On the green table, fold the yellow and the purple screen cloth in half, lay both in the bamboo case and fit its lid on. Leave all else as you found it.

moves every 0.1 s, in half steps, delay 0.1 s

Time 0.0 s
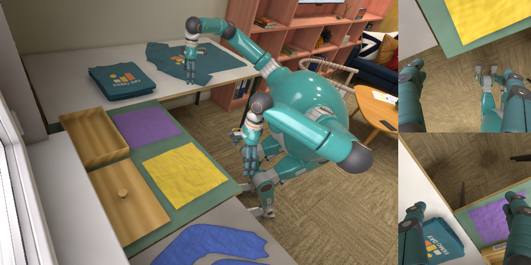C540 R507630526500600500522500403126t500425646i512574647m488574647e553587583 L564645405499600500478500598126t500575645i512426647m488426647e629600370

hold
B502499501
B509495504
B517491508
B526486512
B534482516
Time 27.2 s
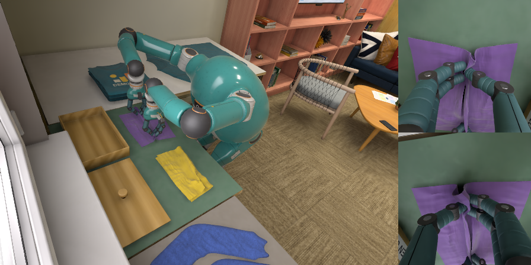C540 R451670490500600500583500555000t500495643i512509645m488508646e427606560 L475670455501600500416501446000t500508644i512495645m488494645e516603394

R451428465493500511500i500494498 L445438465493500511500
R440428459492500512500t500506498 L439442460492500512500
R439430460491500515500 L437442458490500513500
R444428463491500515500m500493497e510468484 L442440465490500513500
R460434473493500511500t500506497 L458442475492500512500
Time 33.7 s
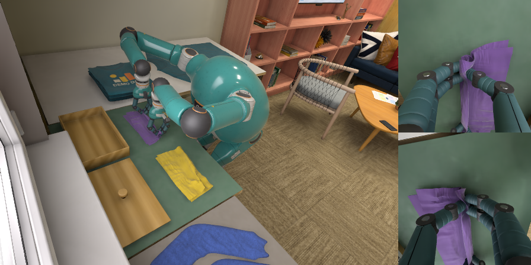C540 R457673495500600500585500553000t500494643i512509645m488509645e427608563 L480673459498600500415498448000t500508644i512493645m488492646e516604394

R486468493498500504500 L488468495497500503500
R478440489497500505500t500505498m500495498 L480442491497498505500t500493498
R473420486495498507500 L474422488495498507500t500494498m500505498
R468412483495498509500 L470414486495498507500i500505498m500506498
R461410481495498509500i500494498e513460500 L463412484494498508500t500493497
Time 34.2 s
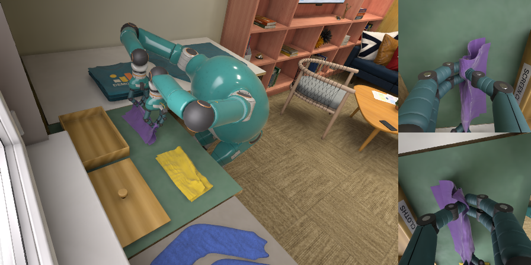C540 R450656492494600496584507553000t500494643i512508645m488508645e429601564 L474656456493600496416492447000t500507644i512494646m488494646e518597395

R451416475493498514500 L454418478492498512500i500506497e506460516
R442426470490496516500t500506498 L444428476490496513500e502462519
R431440463488494517500 L435440471488494517500
R421454461487492519500 L428452466487492519500i500506498
R418462456487492519500m500494498 L425462463487492519500
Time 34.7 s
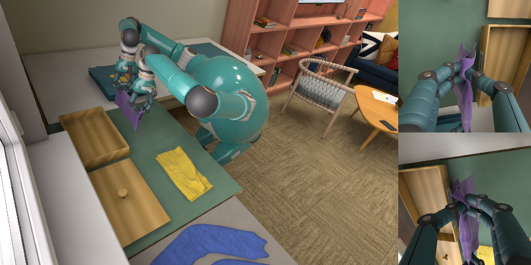C540 R433637483480597486579524556000t500494644i512508646m488508645e431595563 L458637448480597486421476444000t500507644i512494645m488494646e518588400

R416468455487492519500 L423468460485492520500
R417478449488494517500t500506497e499498477 L421478454488494517500
R417488446491496515500i500493497 L420488450490498513500
R418498441493498511500 L419498442492498509500
R419504440494500508500 L419504440494500508500
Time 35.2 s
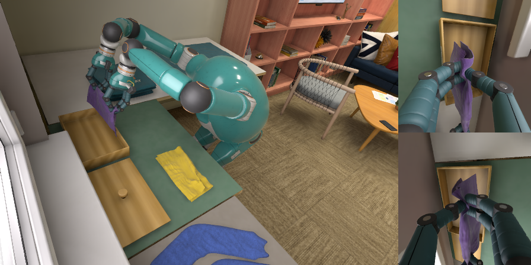C540 R409632468469592476572539557000t500494644i512508646m488508645e430596554 L436632434469592475427460444000t500507644i512494646m488494646e512589404

R425506440495500507500 L422504440495500507500e482512512
R431506445495500507500 L431504445495500507500
R447504458 L449502459
R466504474495500504500 L466502474498500504500
R484502487 L483500488
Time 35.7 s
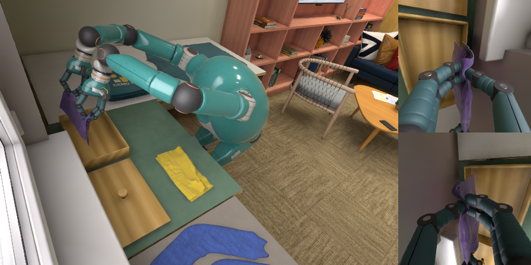C540 R393633455465590473570545555000t500494644i512508646m488507645e430599542 L419633421466590472429456445000t500507644i512494646m488494646e507593408

R496500495 L495500497
hold
hold
hold
hold
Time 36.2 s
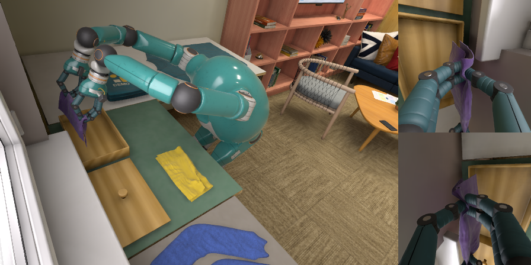C540 R392633454464589472570545555000t500494644i512508646m488507645e430599541 L419633421465589472430455445000t500507644i512494646m488494646e507593408

hold
hold
hold
hold
hold
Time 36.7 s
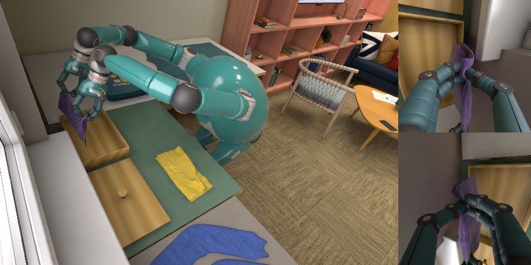C540 R392633454464589472570545555000t500494644i512508646m488507645e430599541 L419633421465589472430455445000t500507644i512494646m488494646e507593408

hold
hold
hold
hold
hold
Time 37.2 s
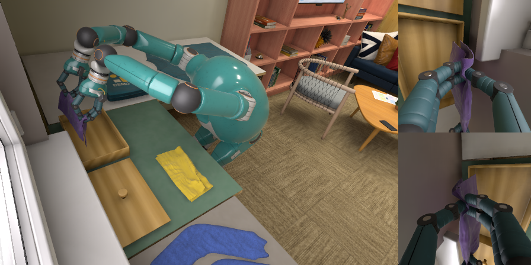C540 R392633455464589472570545555000t500494644i512508646m488507645e430599541 L419633421465589472430455445000t500507644i512494646m488494646e507593408

hold
R500502500 L500504500
R502514493500502503500 L501524494500502503500
R503528487498502504500 L500546484497502505500
R503540482498502504500 L501564479497502505500
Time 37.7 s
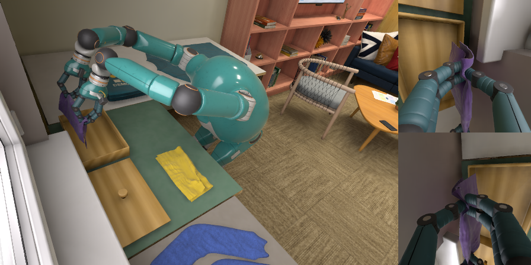C540 R393636453463588472570547554000t500494644i512508646m488507645e430601541 L419638419463588471430453446000t500507644i512494646m488494646e508595406

R507546484497502503500 L503574479498502504500
R519550498502502496500 L516566494503502497500
R529550513508502488500 L529552513508502488500
R535548523514500483500 L535542523513500481500
R534548526515500480500 L534536526516500479500
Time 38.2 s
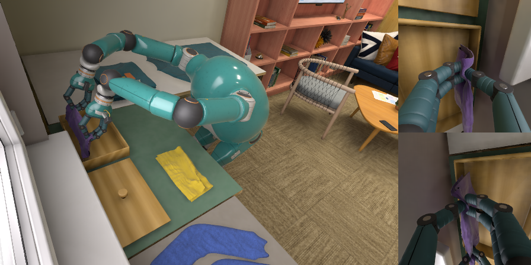C540 R399649454468592477574539555000t500494644i512508646m488508645e429606541 L424654420468592476427460445000t500507644i512494646m488494646e509602400

R528540521513500481500e499508498 L528528521513500481500
R520532518511500485500e499506496 L520522515511500485500e498502501
R520532515511500485500e499510493 L520524515511500485500e494506502
R521538516513500481500e501514489 L521526516512500483500m500507497e494512502
R520542515513500481500 L520532515513500481500
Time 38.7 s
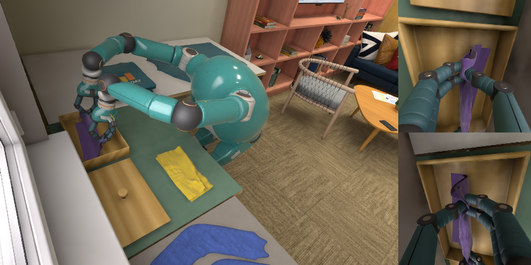C540 R406660459484598488578520559000t500494644i512508646m488508645e428609540 L431662425483598488422479441000t500507644i512494646m488494646e508605401

R517536512512500483500 L516528513513500484500
R516532510511500485500 L515524511511500485500
R513526510508500488500 L512518508508500488500
R507514505505500493500 L507510505505500493500
R501504502
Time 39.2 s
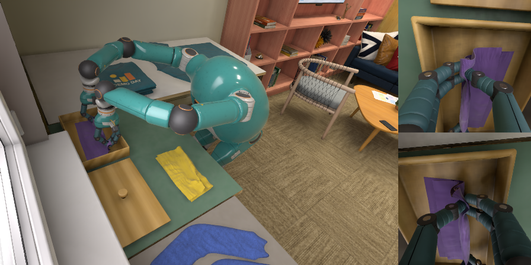C540 R409668462496600497580505560000t500494644i512508646m488508645e428613537 L435668428495600497420494440000t500507644i512494646m488494646e506609401

hold
hold
R497492500t500504498i500496498m500497498 L499492498t500496498i500504498m500504498
R495482497t500493500i500505500m500506500 L495480497t500506500i500493500m500494500
R492468494t500481502i500516501m500517501 L492466494t500518502i500482501m500482501
R492456494t500478502i500519501m500519501 L492454494t500521502i500479501m500479501
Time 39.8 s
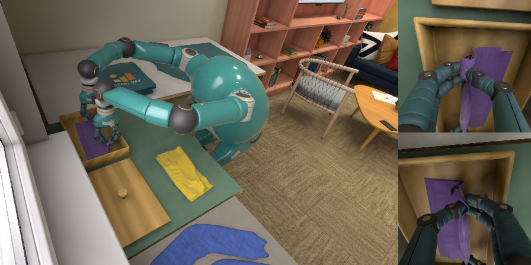C540 R409665462496600497580505560002t500491643i512510645m488510645e429611536 L434665427495600497420494440001t500510644i512491645m488492646e506607402

R493446495498500501500i500515501m500515501 L493446495
R495448497 L495448497497498500500
R496458498498500501500t500497500 L496460498
R499474498 L500474500498500501500
R500486500498500501500 L500486500
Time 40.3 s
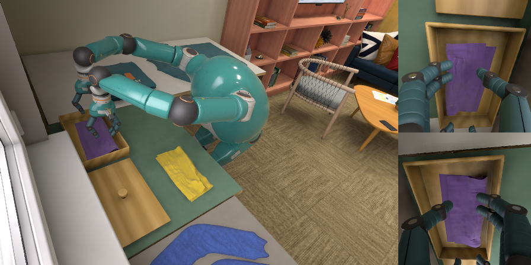C540 R407653461495600496580507560039t500471645i512527647m488528646e430606534 L433652426495600496421493440039t500529646i512473647m488473647e506602404

hold
hold
hold
R516498494 L516498494
R538496489 L538496489
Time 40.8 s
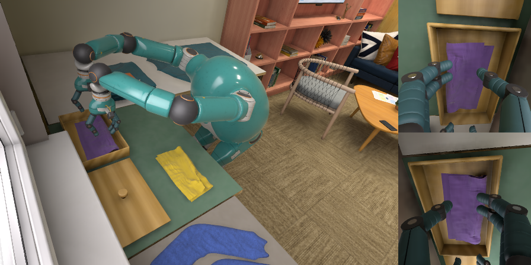C540 R408651461494600495580507560040t500471645i512528647m488528646e430605534 L433651426494600495420493440039t500529645i512472647m488472647e507601403

R563492482 L562494480502500499500
R579490476502500499500 L581492475
R589490473 L592492473503500497500
R594492472502500499500 L598492471
R596496472502500496500 L598494471e587490454
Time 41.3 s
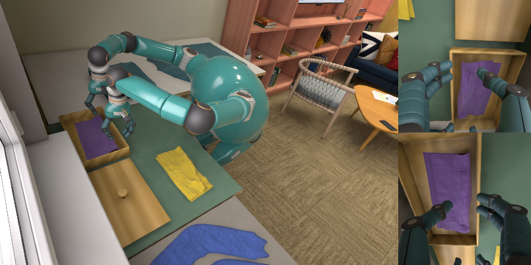C540 R427649455494600496580507560040t500471645i512528647m488528646e433603530 L453649420495600497420494440039t500529645i512472647m488472647e525600389

R596498472 L598498471502500496500
R595500471 L598502471
R595504471502498499500 L598506471502500496500
R596508472503498497500e527488457 L595506471
R596510472 L595508471503500497500
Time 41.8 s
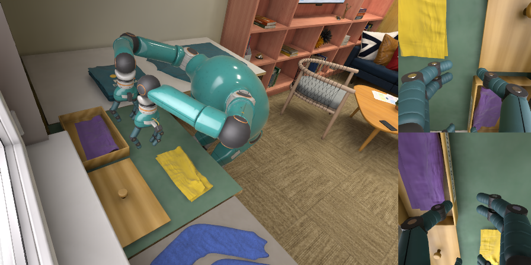C540 R454650447496600498580504560040t500471645i512528647m488528646e438600519 L480649412497600497420496440039t500529645i512472647m488472647e551600380

R596510472500500497500 L596510472503500497500
R596510472500500497500 L598510471
R595510474 L598510471502500496500
R595510471500500497500 L596510472
R595510471502500496500 L595510471
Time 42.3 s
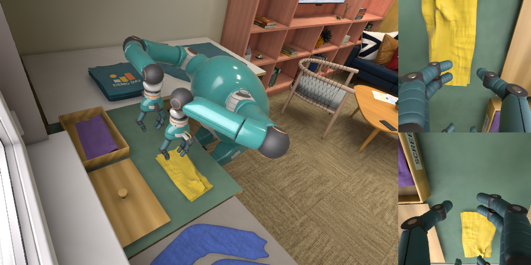C540 R481653440498600499580503560040t500471645i512528647m488528646e449599505 L508652404498600499420498440039t500529645i512472647m488472647e581603380

R595510474 L595510471503500497500
R591510475 L592508473
R582510477 L583508475e587522540
R563508482500500497500 L563506482
R540504488 L540504488500500497500
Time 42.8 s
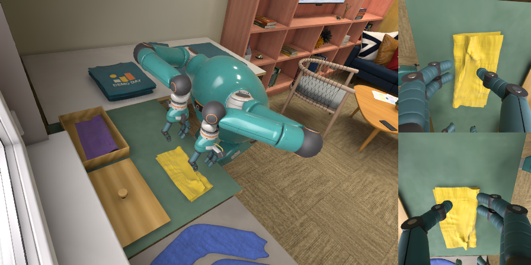C540 R505655433499600500580501560040t500471645i512528647m488528646e463600493 L532655397499600500420499440039t500529645i512472647m488472647e607608390

R518502493 L519502495500500497500
hold
R500500500
L499500498
R501502502 L499504498
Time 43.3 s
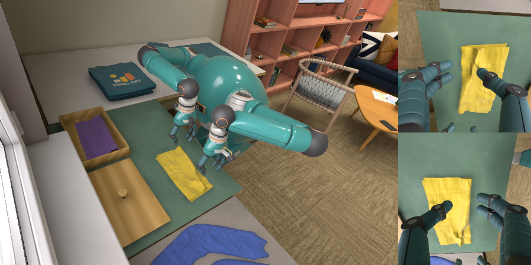C540 R509656432500600500580500560040t500471645i512528647m488528646e464600491 L536655396500600500420500440039t500529645i512472647m488472647e609609391

R504516502500504500500 L499518498500504500500
R507532502500506500500 L497534500500508500500
R508548504500508500500 L496548498500510500500
R509556505500510500500 L496556498500510500500
R507548502 L497548500500506500500
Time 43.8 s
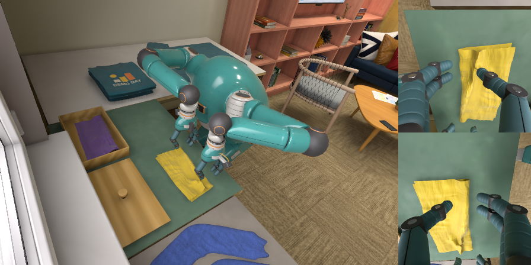C540 R511665432500600500583500555040t500471645i512528647m488528646e464604490 L535665395501600500416501445039t500529645i512472647m488472647e609608391

R503534500500502500500 L498536501
R501530502 L500528500
R501528502 L500526500
R500516500 L500516500
hold
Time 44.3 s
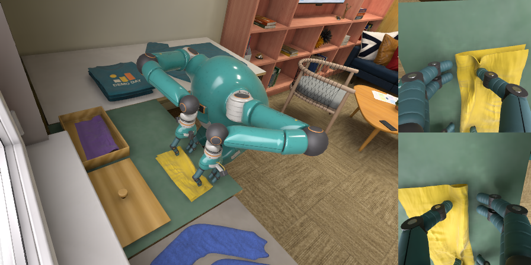C540 R511673433500600500584500554040t500471645i512528647m488528646e463608490 L535673395500600500416500446039t500529645i512472647m488472647e609607391

hold
hold
R500506500
R500508500 Lt500501501
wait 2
R493506495t500508500i500492500m500492500 L495504497t500492500i500508500m500509500
R484506490t500511500i500488500m500489500 L487504490t500488500i500512500m500512500
R479506487t500511500m500488500 L483504488t500488500i500512500m500512500
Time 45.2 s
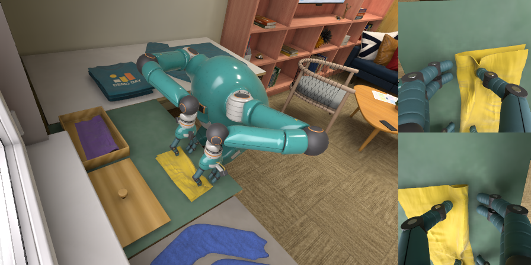C540 R511673432500600500584500555035t500474645i512527647m488524646e463609490 L534672395500600499416500446032t500525645i512476647m488476647e608607390

R483506488t500510500i500487500m500490500 L484504490t500497499i500503499m500503499
R485504491t500504500i500494499m500495500 L488504492t500489496i500509497m500509497
R485504491t500503500i500493499m500496500 L488502492t500483492i500515494m500515494
R485504491t500499500i500498499m500499500 L488502492t500482492i500516494m500516494
R485504491t500507498i500493498m500494498 L489502493t500488495
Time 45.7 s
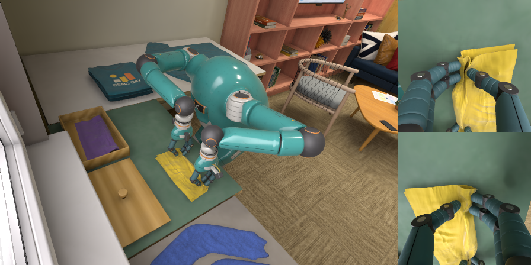C540 R507673430501600500584499554012t500486645i512517647m488514647e463609490 L530673392500600500416500446000t500507641i512490644m488491644e604607388

R486504493t500514494i500487495m500488495 L491502492i500510497m500510497
R489504493t500519491i500484494m500484493 L491502492t500490495
R492502496t500514493m500487495 L493502495t500489495i500511496m500511496
R497502500t500509496i500491497m500490497
Rt500507497i500494498m500492497 L499504498t500490496i500510496
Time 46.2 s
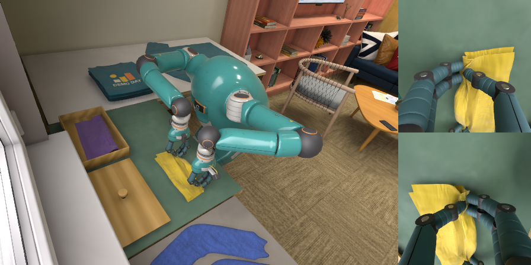C540 R505673428500600500584500554000t500494642i512509644m488509645e462610490 L529673391501600500416501446000t500506642i512491644m488491645e602606387

Rt500505498i500495499m500494498 Lt500491496m500510496
R497504500t500503499i500497499m500495499 Lt500492497i500509497m500509497
Rt500502500i500498500m500497499 Lt500493497i500508497m500508497
Rt500500501i500499500m500498500 Lt500494498i500507498m500508498
Rt500499501i500501500m500499500 Lt500496498i500506498m500507498
Rt500502499i500498499m500497499 Lm500506498
Rt500506497i500495498m500494498 Lt500496499
R493496504500500503500 L494498502
R482482510 L484484508498500501500
R467460517498502504500m500494498 L467462517498502504500m500506498
R453438525497502505500 L453440528495502507500t500495498i500505499
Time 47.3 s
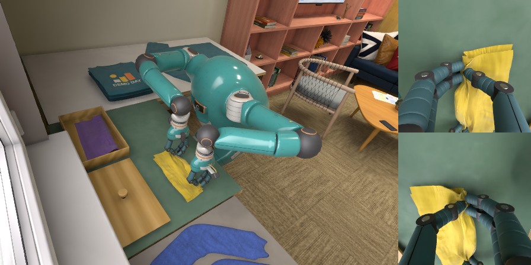C540 R502671430499600500584501554000t500493643i512509645m488508645e460607493 L526670392500600499416499446000t500507643i512492645m488492645e599606385

R443426531495500507500 L444428533495500507500
R440422534496500508500 L440422537495500507500m500505499
R436424535496500508500 L435424538496500508500i500505498
R431428539496500508500 L432430540495500509500t500494497m500505498
R423438542495500509500 L428440544494498508500i500505498m500505498
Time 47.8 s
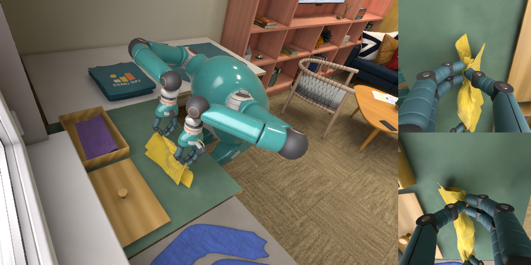C540 R485650439492600495584510554000t500493643i512508645m488507645e449595507 L509650402492600495416491447000t500507643i512493645m488493645e581603380

R418450545495498509500 L420450548494498508500e404472494
R413462548495498509500 L414464550493498511500m500505498
R410472551493498511500 L411474552492496512500
R408480552493496511500 L411480552493496511500
R407482551493496511500 L411482552493496511500
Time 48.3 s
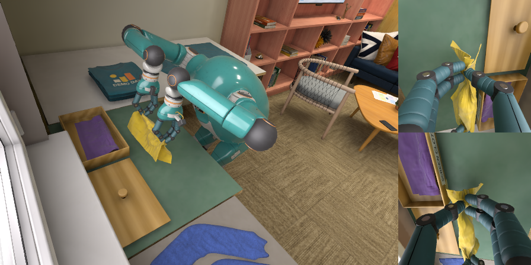C540 R462639452483598488581521554000t500493643i512508645m488507645e438591527 L486639416484598488419480446000t500507643i512493645m488493645e553596381

R407482551493496511500 L410484554493496511500e405476532
R408482552495496509500 L410484554493498511500
R407482551493498511500e482502579 L411482552492498512500
R409482549493498511500e488500580 L410484551492496512500
R406484536495496512500 L407486538493496511500
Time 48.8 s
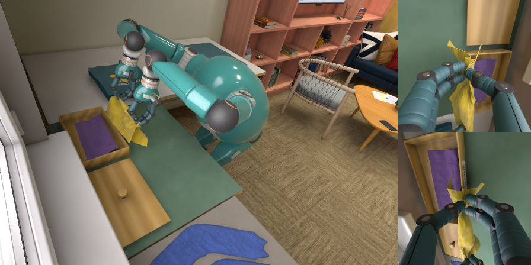C540 R436634466474595481577532555000t500493643i512508645m488507645e432592550 L461634430475595481423469445000t500507643i512493645m488493645e527590393

R399490513493496511500 L402490513493498511500
R401496483495498509500 L404494484493500511500
R408500457496500508500 L409500456495500509500
R416504439495500507500 L415504441496500508500
R419504437495500507500 L419506437496500508500e476512515
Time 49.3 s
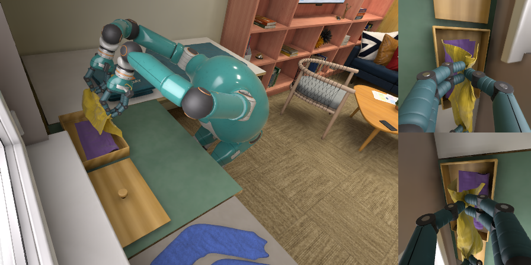C540 R409632463467591476573541555000t500493643i512508645m488507645e430597548 L435632428468591475427460445000t500507643i512493645m488493645e513593401

R432504449495500507500 L433504447495500507500
R454502463497500505500 L453502461497500505500
R474500478498502504500 L472502476498502504500
R491500489 L490500488
R500500497498500501500 L497500497498500501500
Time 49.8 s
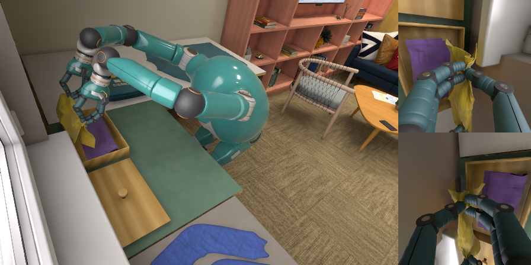C540 R395632452463589474571545554000t500493643i512508645m488507645e431598539 L421633417464590473428455446000t500507643i512493645m488493645e509595404

hold
R500500500
hold
hold
hold
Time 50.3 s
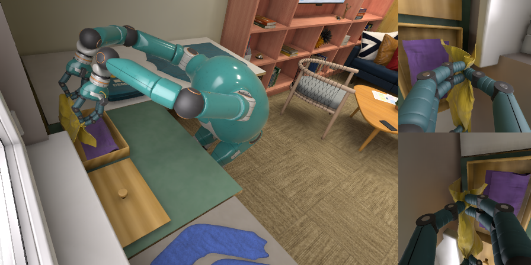C540 R395632452463589473571545554000t500493643i512508645m488507645e431599539 L421633417464589473428455447000t500507643i512493645m488493645e509595404

hold
hold
hold
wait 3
R496518498498500501500 L497522497498500501500
R492536494495500504500 L495546494498500504500
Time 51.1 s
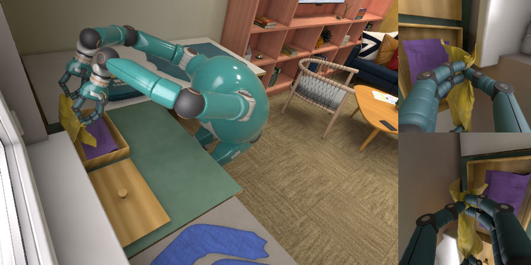C540 R395632452463589473571546553000t500493643i512508645m488507645e431599539 L421633417464589473429455447000t500507643i512493645m488493645e509595404

R491550492495500504500 L492562494497500505500
R495554497 L497564497
R510552510503498495500 L513558510503498495500
R527548520509498485500e495512509 L528548521511498485500
R533546525515500480500e498506501 L532540526515500480500
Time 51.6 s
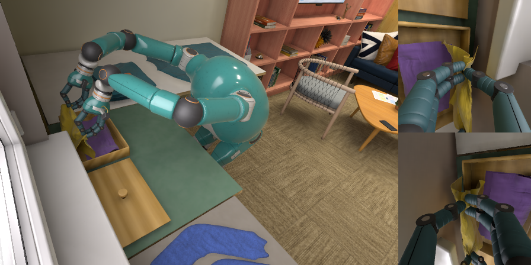C540 R396646452464589473571545554000t500493643i512508645m488507645e429605542 L422649417465589473429455446000t500507643i512493645m488493645e509602400

R529542523515500480500 L531534521515500480500
R521534516512500483500 L522528518513500484500
R516528513511500485500i500496499 L516522513510500487500
R517530512511500485500 L515522511511500485500
R519534513513500484500t500506498 L519528513514500483500
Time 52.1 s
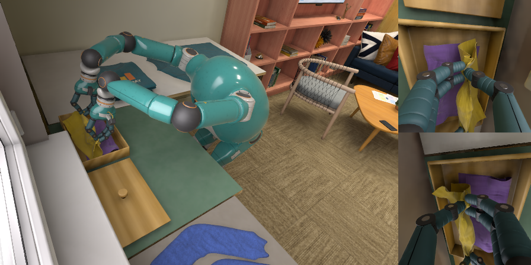C540 R403656458480597484577526558000t500493643i512508645m488507645e428608540 L429658423479596484423474442000t500507643i512493645m488493645e508606400

R519534513514500483500 L519530513513500481500
R517532512513500484500m500494498 L516526513512500483500
R513528510510500487500i500495498 L515524511510500487500
R512522508508500488500t500506497 L512518508508500491500
R507512505 L505510503505500493500
